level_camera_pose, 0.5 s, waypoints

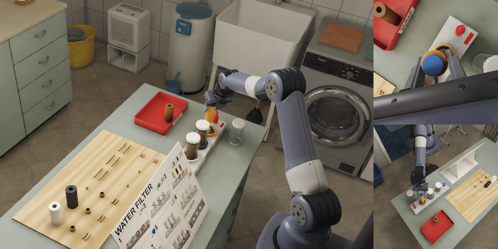R 208 1029 1363, -17 91 39, 92 0 38, 37. Base. Camera 1198, 7 64 77, 99 -10 0
R552757591483591539592500538037 B500500500

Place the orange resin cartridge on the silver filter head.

R554763592484591539592500538028
